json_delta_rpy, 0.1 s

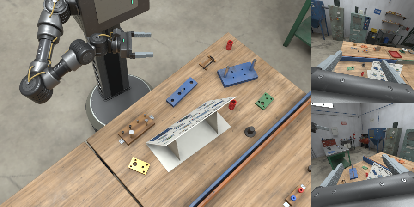R 430 -12 529, 47 88 -7, 88 -45 17, 110. L 361 474 625, 96 0 -28, 0 -100 -1, 110. Base. Camera 1212 -479 1679, -41 26 -88, 53 85 1

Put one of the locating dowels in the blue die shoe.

{"right": {"position": {"x": 0.6, "y": -0.3, "z": -0.2}}, "left": {"position": {"x": 0.3, "y": -0.1, "z": 0.0}}, "base": {"forward": 1.0, "left": 0.0, "turn_left": 0.0}}
